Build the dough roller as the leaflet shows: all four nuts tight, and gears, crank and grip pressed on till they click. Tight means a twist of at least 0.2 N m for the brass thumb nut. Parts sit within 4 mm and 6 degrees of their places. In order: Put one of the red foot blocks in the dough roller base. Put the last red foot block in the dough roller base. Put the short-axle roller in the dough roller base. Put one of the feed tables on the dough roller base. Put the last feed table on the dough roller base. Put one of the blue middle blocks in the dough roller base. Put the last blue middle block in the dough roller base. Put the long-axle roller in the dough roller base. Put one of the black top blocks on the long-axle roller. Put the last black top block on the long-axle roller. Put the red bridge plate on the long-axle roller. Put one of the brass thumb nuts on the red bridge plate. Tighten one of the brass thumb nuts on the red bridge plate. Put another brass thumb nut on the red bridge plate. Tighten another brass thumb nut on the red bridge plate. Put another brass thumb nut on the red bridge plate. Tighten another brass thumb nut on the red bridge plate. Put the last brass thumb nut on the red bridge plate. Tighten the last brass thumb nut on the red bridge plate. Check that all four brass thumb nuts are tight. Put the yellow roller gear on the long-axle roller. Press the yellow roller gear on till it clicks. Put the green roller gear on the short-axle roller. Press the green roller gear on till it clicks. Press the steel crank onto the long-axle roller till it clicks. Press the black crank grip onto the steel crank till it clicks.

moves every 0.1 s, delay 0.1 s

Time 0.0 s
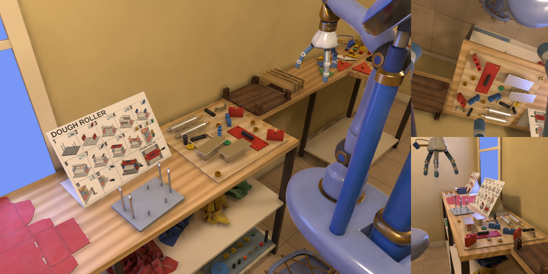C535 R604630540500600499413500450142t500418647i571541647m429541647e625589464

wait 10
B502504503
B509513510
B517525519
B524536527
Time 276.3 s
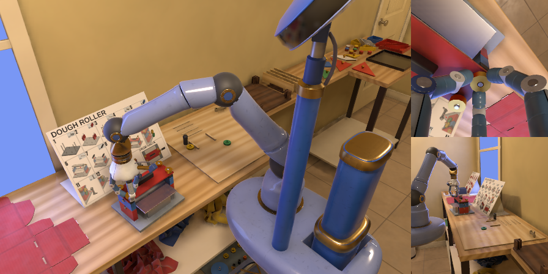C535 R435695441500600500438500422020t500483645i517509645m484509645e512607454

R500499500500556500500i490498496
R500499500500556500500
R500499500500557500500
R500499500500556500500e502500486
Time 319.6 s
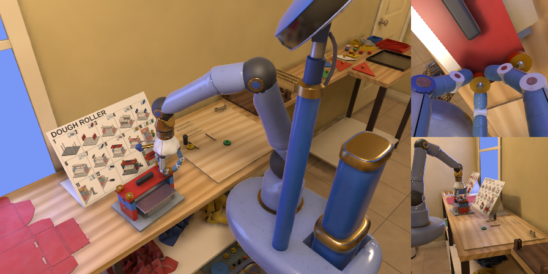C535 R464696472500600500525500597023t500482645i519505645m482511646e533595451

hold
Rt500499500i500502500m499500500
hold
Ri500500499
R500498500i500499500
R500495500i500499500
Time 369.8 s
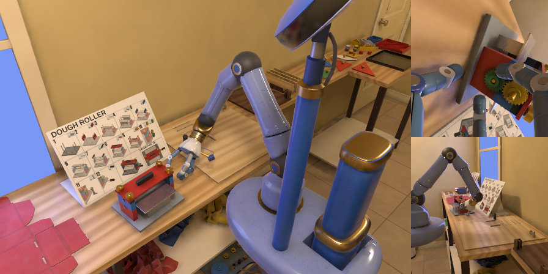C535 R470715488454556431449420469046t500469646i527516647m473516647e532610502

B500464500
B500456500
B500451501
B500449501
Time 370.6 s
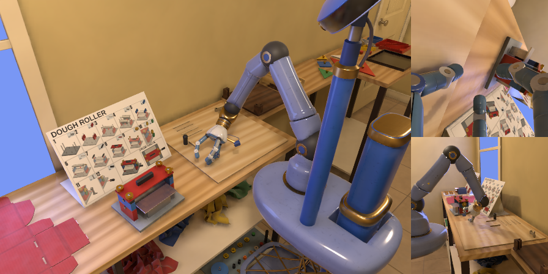C535 R498715512454556431449420469046t500469646i527516647m473516647e558610525

B500489500
hold
hold
hold
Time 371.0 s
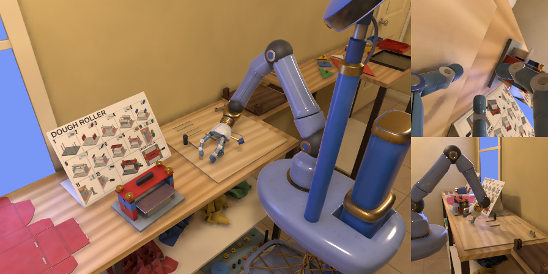C535 R501715514454556431449420469046t500469646i527516647m473516647e563610529

hold
R501497510504500497500t500504500i496498499m503498499
R501494522508500494500t500503499i495497498m505497498
R502490535512499491500t500501500i498499500m502498500
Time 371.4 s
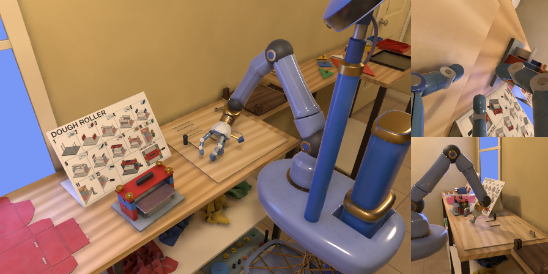C535 R501714517456560433447423466043t500471646i525515647m475515647e563610528

R502488546516498489500t500501500i499499500m501499500
R502487552518498487500t500504499i495497499m504497499
R502487555519499485500t500500501i499499500m501500500
R502488556520499485500t500503500i496497499m505497499
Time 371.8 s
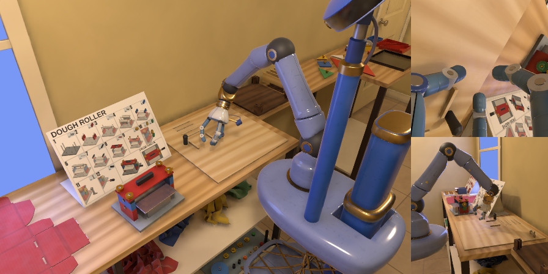C535 R502710538469580449436442449035t500474646i522512646m478512646e563607523

R502490557521498485500t500499501i502501501m498501501
R503493558521498484500
R503496557521498484500m497502501
R502498557521498484500
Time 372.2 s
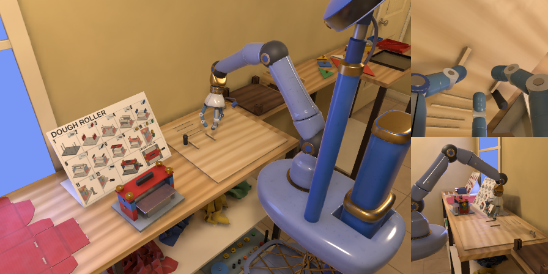C535 R504707563490596474429475435036t500473647i522513646m477513646e557609522

R502500558521498484500e471522502
R502504558521498484500
R502506557521498484500
R503508557521498483500
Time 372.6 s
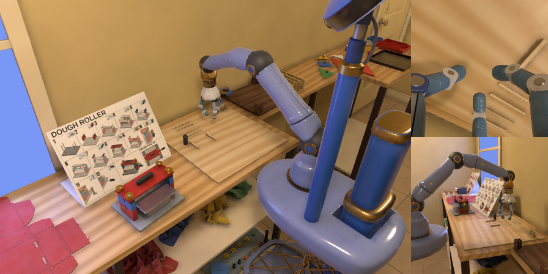C535 R505707588512599503429511430038t500473647i523513647m477513647e546618524

R503510556521498483500
R502511553520498485500
R502510547518498487500
R502507536514498489500
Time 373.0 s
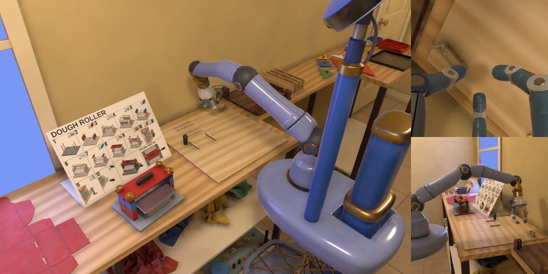C535 R506711612533589530437545437038t500473647i523513647m477513647e535635529

R500505524509498493500
R500503512505499496500
hold
hold
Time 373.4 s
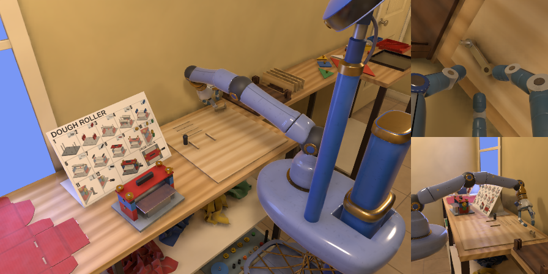C535 R507712621541582541443557441038t500473647i523513647m477513647e532647533

hold
R505506503
R510511507500500501500
R510515508
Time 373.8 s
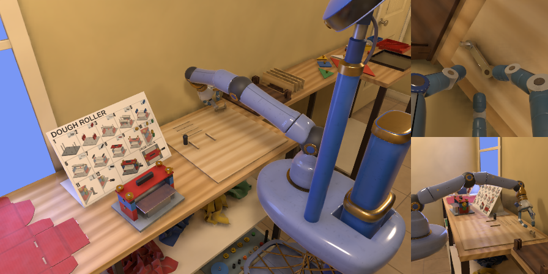C535 R508714622541582541443558441038t500473647i523513647m477513647e532647533

R508516505
R504516503
R501513501
R500508500500501500500
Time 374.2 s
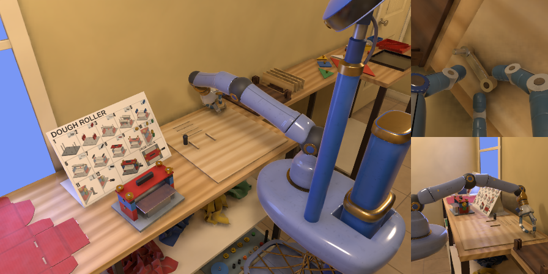C535 R511721624540582541442557441038t500473647i523513647m477513647e533649535

hold
R501502500500500500500
Rt500503500i498501501m502500501
Rt500509500i493498501m507497501
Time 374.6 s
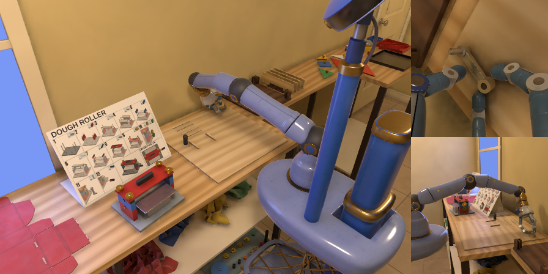C535 R511721624540582541442557442036t500473647i523511646m477512646e532650535

Rt500513499i490496500m511496500
Rt500503499i496499499m504499499
Rt500508497i489495495m511495495
Rt500512494i483491491m517491491
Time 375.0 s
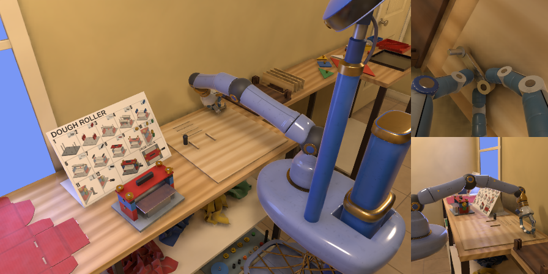C535 R511722624540582541442557442019t500482646i516508646m484508646e532650535

Rt500516493i480489489m520489489
R500499500t500510495m519492489
Ri481493489
Rt500507496m520493489
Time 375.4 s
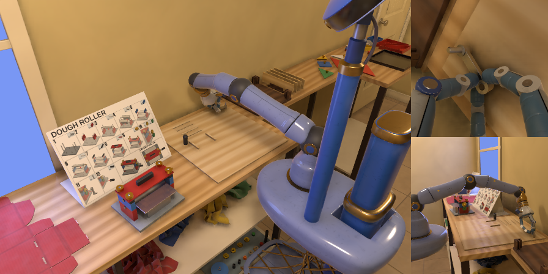C535 R511722624540582541442557442009t500490643i513504645m486505645e532650535

R500499500
R500497500
R500495500
R500493500i480494489
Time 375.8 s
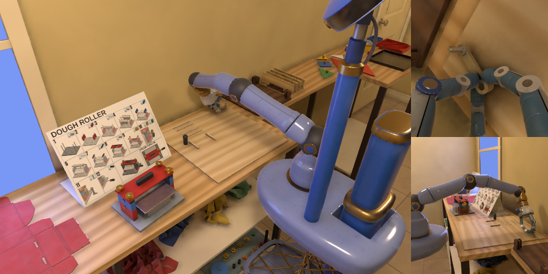C535 R511721624540582541442557442009t500491643i513504645m486504645e532649535

R500490500t500506497m520494489
R500486500
R500483500t500504498m521494488
R500485500i479494488
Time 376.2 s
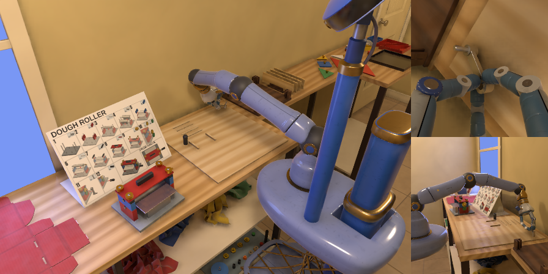C535 R511716624540582541442557442008t500492642i513504645m486504645e533648535

R501491500t500503499i479495488
R500496500m521495488
Rm522495488
hold
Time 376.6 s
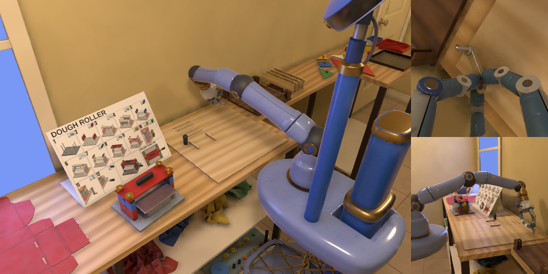C535 R511713624540582541442557442008t500492642i513505645m486505645e534646534

hold
R499488494499500501500i478495488
R497478485497499503500
R492477466494498508500i478496488m523496488
R487485450491498512500m523496487e509451470
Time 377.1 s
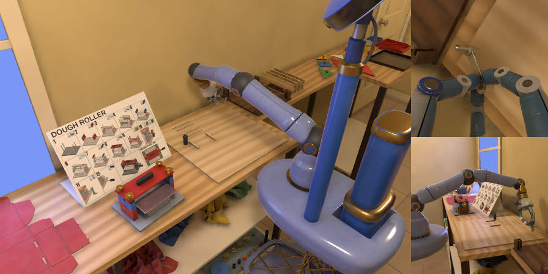C535 R510709621538584540441555440008t500492642i513505645m486505645e534641532

R485491441489497513500t500502499e513453469
R485495439488497514500m522496487e518457472
R485496438488497515500e522461475
R484496438488497515500e524466478
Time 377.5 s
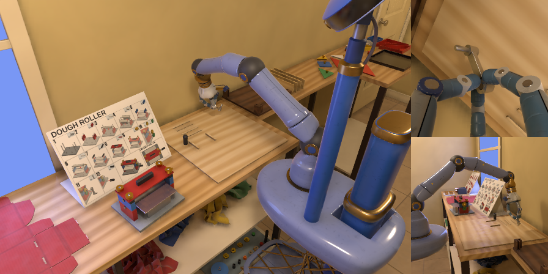C535 R504705597520594528436534431008t500492642i513505645m486505645e540620519

R484497438488496515500t500501500e525470480
R484497438488496515500
R484497438488497515500m523496488
R484497438488497515500m523496487
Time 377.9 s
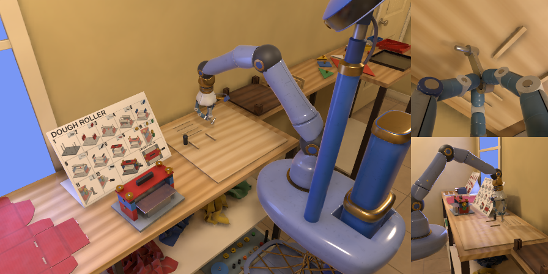C535 R497703570497599513435508424008t500492643i513505645m486505645e551607510

R484497438488496515500
R485497439489496515500
R484498439489496516500t500501500i478496488m523497487
R484498437489496516500
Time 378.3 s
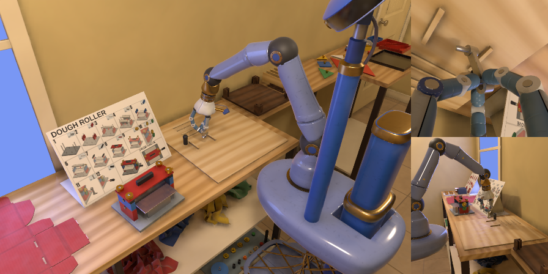C535 R490702544475597497440483422008t500492643i513505645m486505645e561599504

R484498438489497516500
R484498439490497516500
R484498439490497516500i477497487
R484499442491497515500e504498498
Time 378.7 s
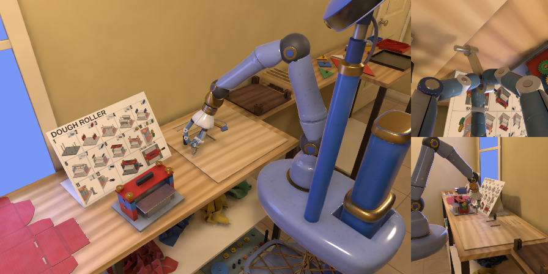C535 R482701516454587482451458423009t500492643i513505645m486506645e568595500

R484504452493497512500t500500499e495502502
R484509464495498508500t499500500
R485511475
R487510484m524497487
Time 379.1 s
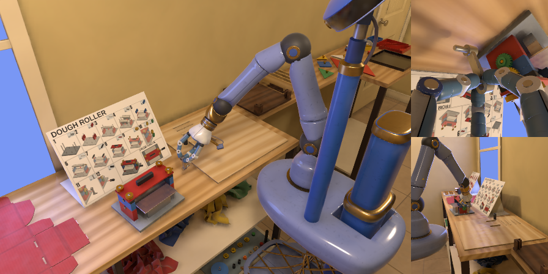C535 R476703495442576472462444427009t500491643i513505645m486505645e567596500

R493506491499500501500
hold
R500499500
Rt500499501
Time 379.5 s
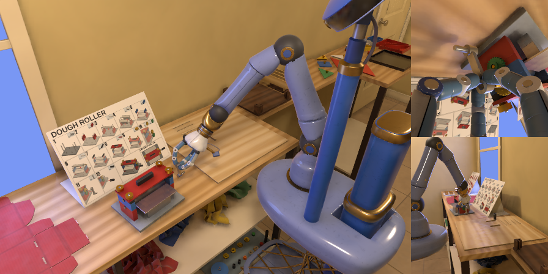C535 R472706490440575471463442427009t500491643i513505645m486506645e564597502

R499500500
R496501497498499503500
R492502495496498505500
R493501496t500501499
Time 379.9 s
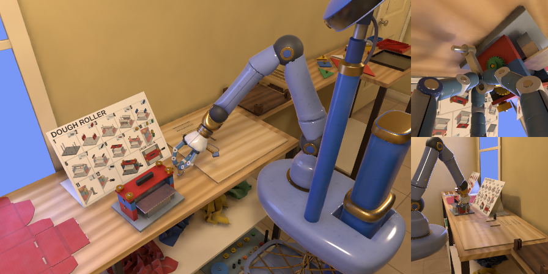C535 R472706489439574470464441428010t500490644i513505645m486505645e563598503

R496500496
R498499496499500501500
R497500497
R497500498500500500500
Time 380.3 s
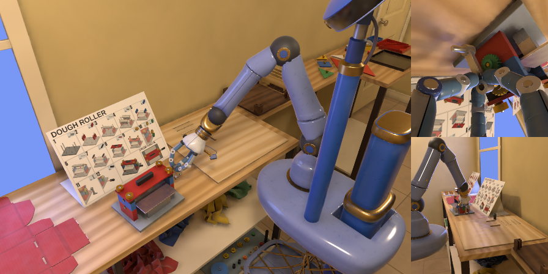C535 R469706488437571467467438429010t500490644i513505645m486505645e561599505

R498500497
R498499497
R498500498
R498500499
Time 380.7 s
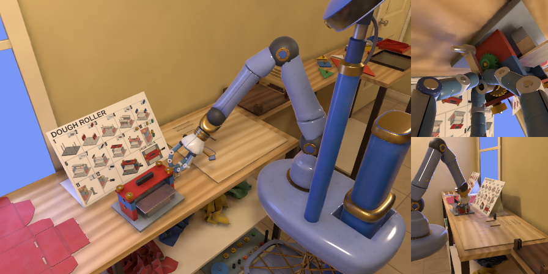C535 R468706486437571467467438429010t500490644i513505645m486505645e561599505

hold
R500499500
hold
hold
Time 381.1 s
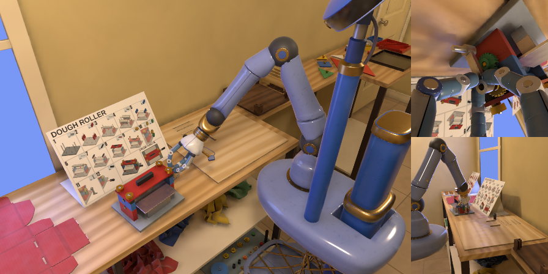C535 R468706486437571467467438429010t500490644i513505645m486505645e560600505

R499500499
R498500497
R497500497
R497499497
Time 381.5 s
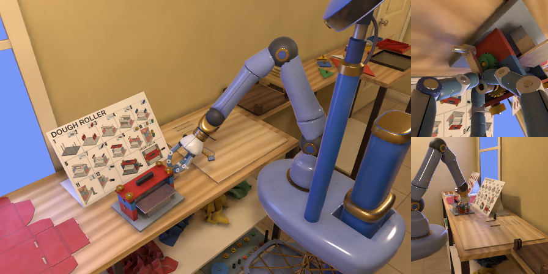C535 R467706486437571467467438429010t500490644i513505645m486505645e560600505

R497499497
R497499496
R497500497
R498500497
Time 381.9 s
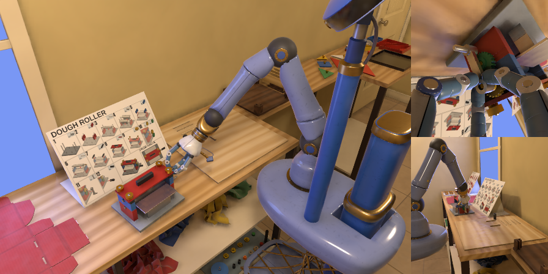C535 R466706484437571467467438429010t500490644i513505645m486505645e559600505

R498500497
R498499497t500501500
R498499497
R497500497
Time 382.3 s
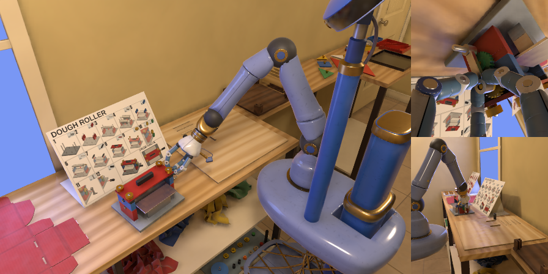C535 R465706484437571467467438429010t500489644i513504645m487505645e559600504

R498500497
hold
R499500498
R500500500
R502500501
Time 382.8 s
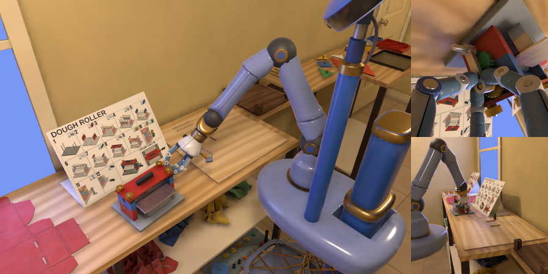C535 R465706484437571467467438429010t500488645i513504644m487504644e559600504

R503500503m523499488
R504500503
R503499503
hold
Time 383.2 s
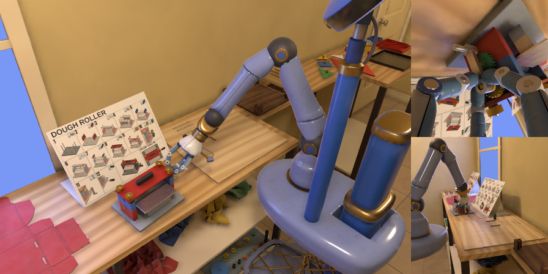C535 R466706485437571467467437429010t500489644i513505645m486505645e559600505

hold
hold
R501500501i488497494m512497494
Rt500500499i498500500m501500500
Rt500499500i501500500m499500500
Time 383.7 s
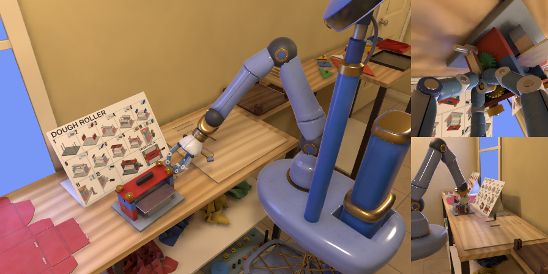C535 R466706485437571467467437429010t500490644i514505645m486505645e559600505

Rt500498501i501501500m499501500
Rt500497500i501501499m499501499
Rt500496500i501501499m499501499
Rt500489501i507505500m493505500
Rt500488502i508506501m492506501
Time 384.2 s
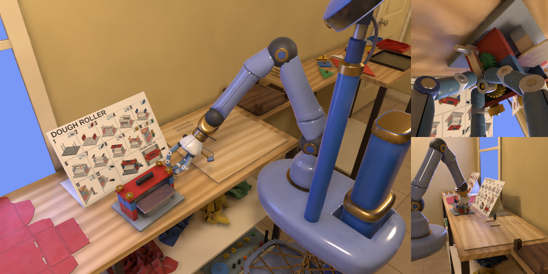C535 R467706485437571467467438429016t500487644i516507645m484507645e560600505

Rt500490502m494505502
Ri503503501
R501499501m499502501
R502499502t500499500m500501500
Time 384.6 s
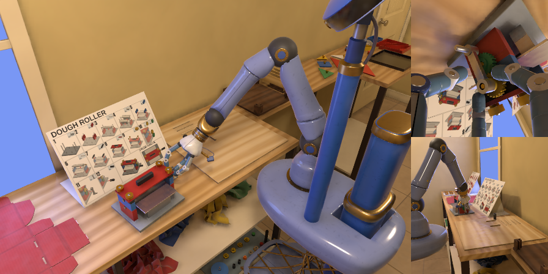C535 R467706485437571467467438429036t500474646i523512646m477512647e560600505

R504499504t500499500
R507498507
R510496511
R513493514
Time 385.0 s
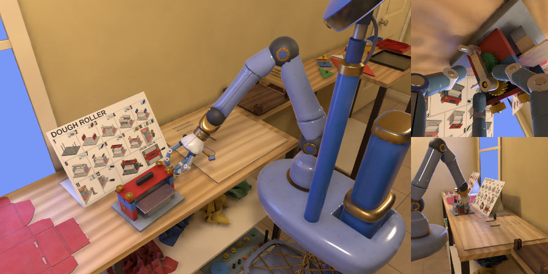C535 R468705487437571467467437429037t500473646i524513646m477513647e561599505

R512492513
hold
hold
hold
